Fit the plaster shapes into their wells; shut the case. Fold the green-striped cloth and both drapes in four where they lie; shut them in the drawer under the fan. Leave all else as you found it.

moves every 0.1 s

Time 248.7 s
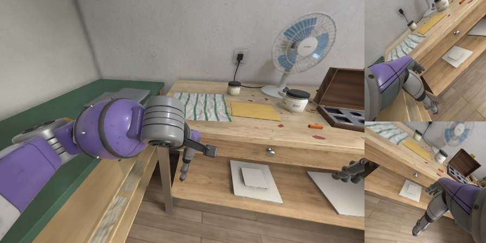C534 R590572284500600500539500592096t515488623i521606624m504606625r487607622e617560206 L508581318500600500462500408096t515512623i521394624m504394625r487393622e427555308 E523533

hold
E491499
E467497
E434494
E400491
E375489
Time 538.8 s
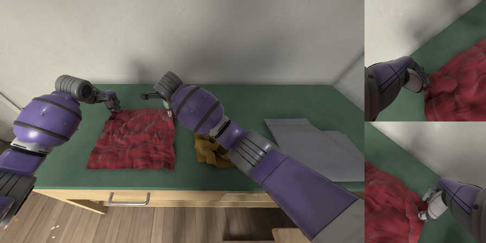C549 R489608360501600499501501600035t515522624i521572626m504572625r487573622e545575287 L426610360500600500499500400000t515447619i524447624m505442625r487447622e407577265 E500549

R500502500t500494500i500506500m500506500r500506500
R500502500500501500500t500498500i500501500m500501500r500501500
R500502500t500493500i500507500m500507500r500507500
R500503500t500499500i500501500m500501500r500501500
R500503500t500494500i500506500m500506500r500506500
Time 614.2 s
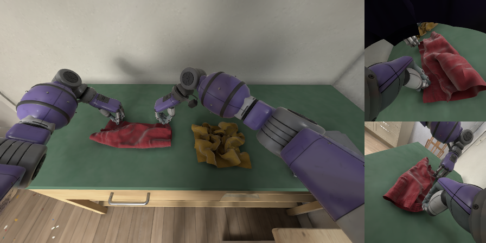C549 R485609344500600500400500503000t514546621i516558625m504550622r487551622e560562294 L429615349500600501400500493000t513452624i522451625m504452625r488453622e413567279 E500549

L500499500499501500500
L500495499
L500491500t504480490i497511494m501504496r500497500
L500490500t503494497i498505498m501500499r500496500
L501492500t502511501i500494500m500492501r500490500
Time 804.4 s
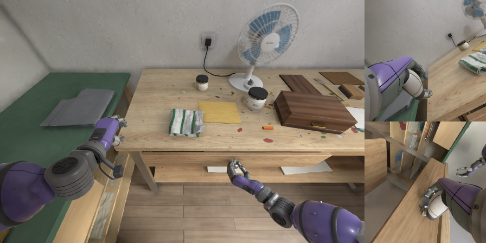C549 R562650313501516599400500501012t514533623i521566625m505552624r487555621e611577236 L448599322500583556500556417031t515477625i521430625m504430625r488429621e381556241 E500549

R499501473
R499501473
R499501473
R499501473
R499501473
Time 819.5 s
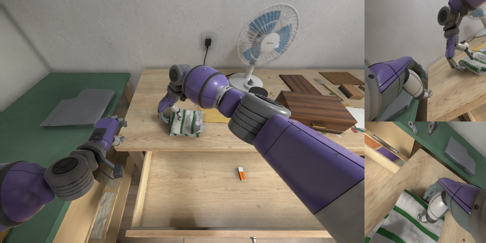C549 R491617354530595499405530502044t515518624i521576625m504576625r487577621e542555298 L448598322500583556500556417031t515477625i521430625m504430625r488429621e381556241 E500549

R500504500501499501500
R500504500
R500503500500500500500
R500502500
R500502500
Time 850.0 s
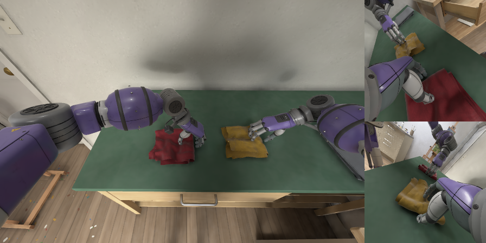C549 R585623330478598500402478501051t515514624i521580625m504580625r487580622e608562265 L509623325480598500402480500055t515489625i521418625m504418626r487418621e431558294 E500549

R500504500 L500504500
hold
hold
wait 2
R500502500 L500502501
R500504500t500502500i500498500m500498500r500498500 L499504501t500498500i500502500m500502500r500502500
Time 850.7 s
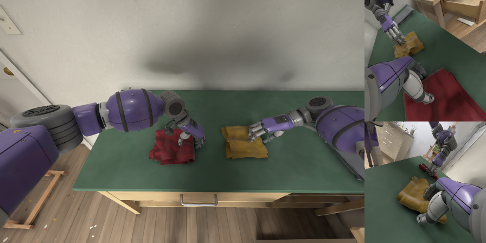C549 R585624330478598500402478501051t515514624i521580625m504580625r487580622e608563265 L509624325480598500402480500055t515489625i521418625m504418626r487418621e431559294 E500549

R499503500t500506500i500497500m500499500r500494500 L499503500t501495500i500503500
R498501501t500502500i500498500m500498500r500498500 L498501499t500498500i500502500m500502500
R497501500t500505500i500497500r500495500 L497501500t500497500i500502500m500502500r500503500
R497501500t501515497i499491498m500495499r500496500 L497501500t501487498i500508499m500505499r500505500
R497501500t502527493i499484497m500492498 L497501500t501477495i500513498m500508498
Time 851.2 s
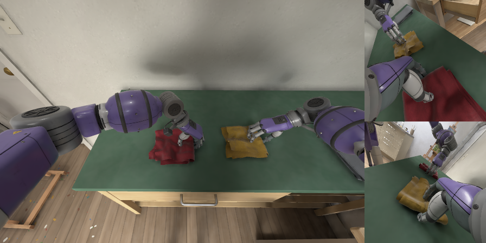C549 R584625331478598500402478501040t515521624i521575625m504577625r487574622e607563266 L508625325480598500402480500046t515483625i521422625m504421625r487421621e430560294 E500549

R497501500t503531490i499482496m500489498r500496500 L497501500t502475494i499515497m500509498r500507500
R498500500i500486497m500490498r500495500 L497501500t502475492i499516497m500511498r500508500
R498500500t501510497m500492499r500493500 L497500500t501485495i500512498m500509499r500509500
R498500500t500500502i500496500m500495500r500493500 L497500500t500494499i500507499m500507500r500508500
R497501500t499496503i500498500m500498501r500494500 L497501500t499503502i500502500r500507500
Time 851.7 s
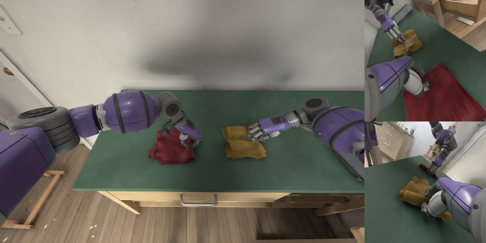C549 R582625331478598500402478501001t517546618i521560623m504564623r487566622e607563265 L507625325480598500402480500002t517455618i521440623m504436623r487433621e429560293 E500549

Rt499494503i500498500m500499501r500495500 L498501500t499506504i500501501m500502501r500506500
R497501500t499494503i500499501m500499501r500495500 L498501500t499507503i500500501r500504500
Rt499494503i500501501m500500501 L497501500t499507503i500498501m500500501r500501500
R498501500t499497502i500500501m500499501e501497501 L497501500t499510504i500496502m500499502r500498500
R497500500t500505499i500496499m500497500r500498500 L497500500m500499501r500497500
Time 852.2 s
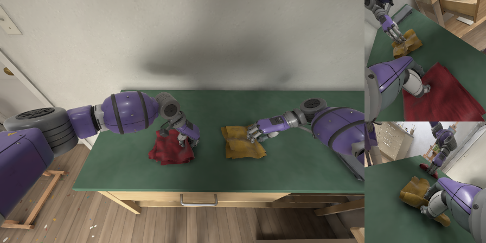C549 R581626331478598500402478501008t516538622i521559624m504563624r487559622e608563265 L505626325480598500402480500011t515464623i521439624m504437625r487438622e428560293 E500549

R497500500t501509497i500494499m500496499 L497500500t500504502i500499501m500501501r501500500
R497501500t502515494i500491497m500494498r500498500 L497501500t500495499i500502500m500502500r500505500
Rt502515494i500491497m500494498r500498500 L497501501t501484495i500508497m500505498r500507500
R497501500t502520491i499488495m501494498 L497501500t503475491i500513496m500508497
R497501500t502521490i499487495m501494498r500498500 L497501500t503474488i500515494m501509496
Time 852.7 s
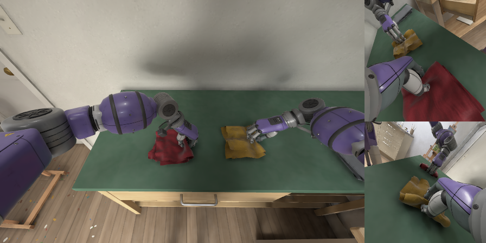C549 R580626331478598500402478501000t516542621i521557624m504558624r487557622e608563265 L504626325480598500402480500001t516457621i521442624m504441624r488442622e427560292 E500549

R497501500t503522489i499485494m501493497r500498500 L497501500t503479490
Rr500497500 L497501500t503479489i499514494r500501500
Rt503522489i499484494 Li498515494m500507497
Rm500493497 Lt503478489r500502500
Li499516494m500508497
Rt503523488i500484493m500492497r501498499
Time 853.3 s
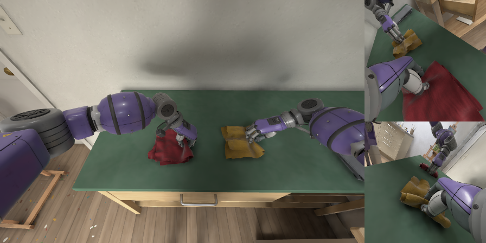C549 R579626331478598500402478501000t516542622i519557625m505557624r487555622e608563265 L503626325480598500402480500000t515456621i520441624m504441624r487444622e426560292 E500549

Ri501483493
Rt503524488 Li500517493m500508497r500501500
Rr500499500
hold
Rt502525488m500492497r500498500 Lt503477489r500501500
hold
Lt503477488m501508497
Rm500491496
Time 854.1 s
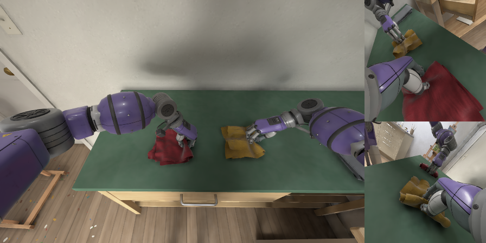C549 R579626331478598500402478501000t517542622i523556625m504557625r488553622e608563265 L503626325480598500402480500000t516456622i522441625m504442625r487445622e426560292 E500549

Rt502525487i496482492r500498499 Lr500501500
Lm500509496
hold
hold
hold
R499500501
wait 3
R499496500 L499498500
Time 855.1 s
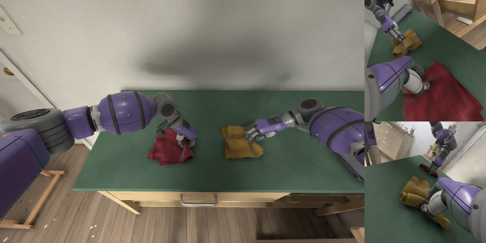C549 R579626331478598500402478501000t514542622i516557625m503556624r487552622e607563265 L503626325480598500402480500000t516456622i522441625m504442625r487446622e426560292 E500549

R499492500 L498494500
R499488500 L498489500500501500500
R498486500 L499486500i498518493
R498485500 L498485500
R497485500 L497485500
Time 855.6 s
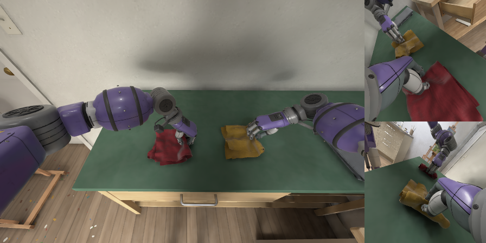C549 R578620331478598500402478501000t514542622i516557625m503556624r487552622e610561264 L502620325480598500402480501000t516456622i521441625m504443624r487446622e424557292 E500549

R496485500 L497485501t503476488
R496485500 L496485500r500501499
R496485500 L495486500
R495485500 L496486500e495490502
R496487500 L497487500
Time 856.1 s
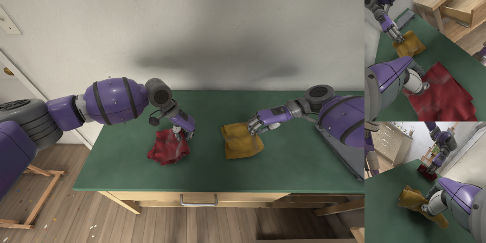C549 R576612331478598501402478501000t514542622i516557625m503556624r487552622e612558263 L500612325480598501402480501000t516456622i521441625m504443624r487447621e422553293 E500549

R497490500 L497490500
R498492500 L497492500
R498494500 L498494500
R499497500500500501500 L499497500
hold
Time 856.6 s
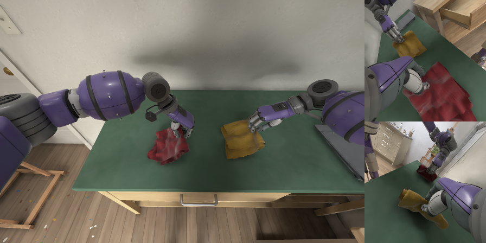C549 R575608331478598500402478501000t514542622i516557625m503556624r487552622e613557262 L499608325480598500402480501000t516456622i521441625m504443624r487447621e420551293 E500549

R500500500
hold
hold
R498496500 L498496500
R496492500 L496491500
R494486500 L493486500
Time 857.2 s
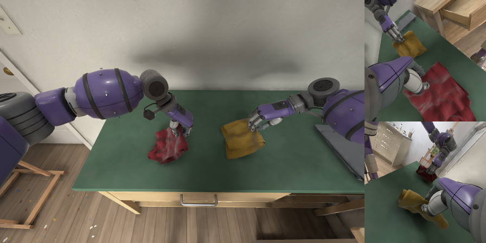C549 R574606331478597500403478501000t515542622i516557625m503556624r487552622e613557262 L498606325480598501402480501000t516456622i521441625m504443624r487447621e420550293 E500549

R493483499 L491483499
R493482499500500499500e504490500 L490481499
R493483499 L490482499499499500500
R493482498 L490481498
R493483497499500500500 L490482498
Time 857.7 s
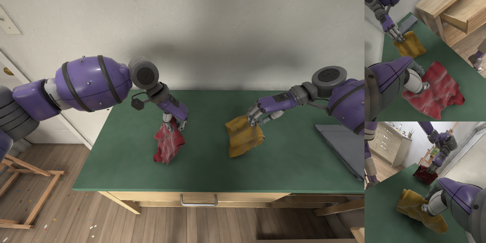C549 R570597330479598500402479501000t515542622i516557625m503556624r487552622e615553262 L492596324480598500402480501000t516456622i521441625m504443624r487447621e415546291 E500549

R493482497 L489482497500500499500
R493482496 L489483496
R493482495 L489482495500500499500
R493483494500500499500 L489483495
R494483494 L489484495500500499500
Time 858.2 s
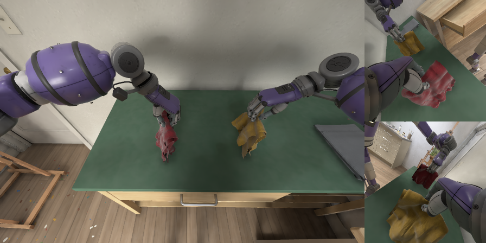C549 R566587328480598500402480501000t515542622i516557625m503556624r487552621e616550260 L486587322482598500402482501000t516456622i521441625m504443624r487447621e409542288 E500549

R495484493 L489484494e488490493
R495486491 L488486492499500499500
R496487488 L489487490499500499500
R498489486 L489489488500500499500
R499491485 L489490486500500499500
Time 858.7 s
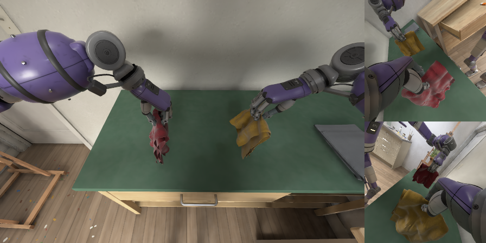C549 R564580322480598500402480501000t515542622i516557625m503556624r487552621e619547257 L481580317484599500401484501000t516456622i521441625m504443624r487447621e402538284 E500549

R500492485 L490492487
R500494487 L492494489
R500496490 L494496491
R500497493 L495497494500500499500
L497498497
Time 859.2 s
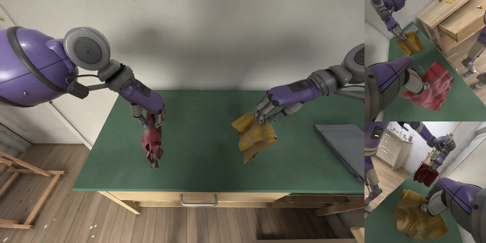C549 R564578316480598500402480501000t515542622i516557625m503556624r487552621e622544251 L477578312485599500401485501000t516456622i521441625m504443624r487447621e397537279 E500549

R500499499
hold
R500500500500500499500
hold
R500500500
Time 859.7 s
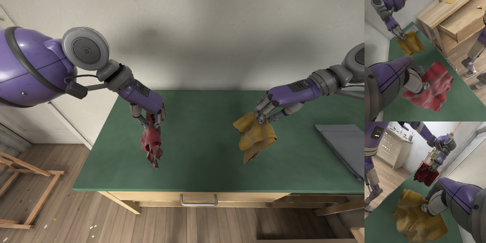C549 R564578316481598500402481501000t515542622i516557625m503556624r487552621e622544251 L477578312485599500401485501000t516456622i521441625m504443624r487447621e397537279 E500549

hold
hold
hold
hold
hold
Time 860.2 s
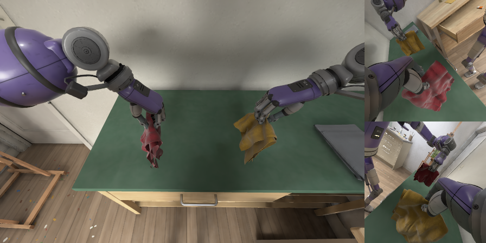C549 R564578316481598500402481501000t515542622i516557625m503556624r487552621e622544251 L477578312485599500401485501000t516456622i521441625m504443624r487447621e397537279 E500549

hold
hold
B500500498
B499499491
B498498481
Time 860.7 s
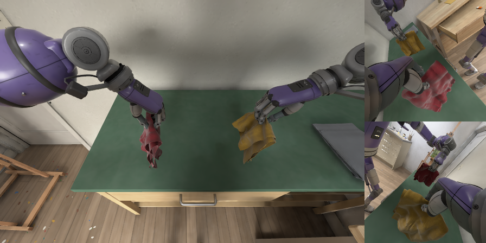C549 R564578316481598500402481501000t515542622i516557625m503556624r487552621e622544252 L477578312485599500401485501000t516456622i521441625m504443624r487447621e397537278 E500549

B497498471
B496497463
B495497455
B495496447
B494496441
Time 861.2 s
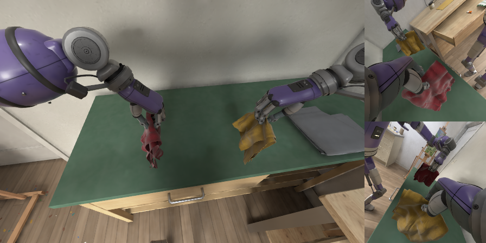C549 R564578316481598500402481501000t515542622i516557625m503556624r487552621e621544254 L477578312485599500401485501000t516456622i521441625m504443624r487447621e396537277 E500549

B493495435
B493495430
B493494425
B492494420
B491494418
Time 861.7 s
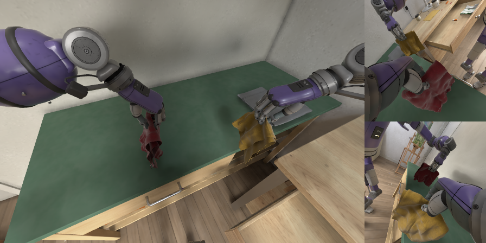C549 R564578316480598500402480501000t515543622i516557625m503556624r487552621e620544255 L477578312485599500401485501000t516456622i521441625m504443624r487447621e395537276 E500549

B491494417
B491494416
B491494415
B492494418
B492495421
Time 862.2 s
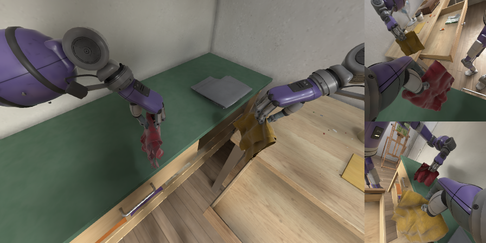C549 R564578316480598500402480501000t515543622i516557625m503556624r487552621e620544255 L477578312485599500401485501000t516456622i521441625m504443624r487447621e395537276 E500549

B492495424
B493495429
B493495434
B494495439
B495496446
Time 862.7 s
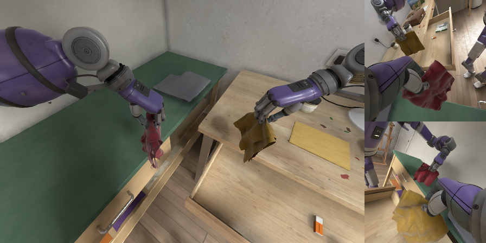C549 R564578316480598500402480501000t515543622i516557625m503556624r487552621e621544254 L477578312485599500401485501000t516456622i521441625m504443624r487447621e395537277 E500549

B496497453
B496497463
B497498471
B498498481
B499499490
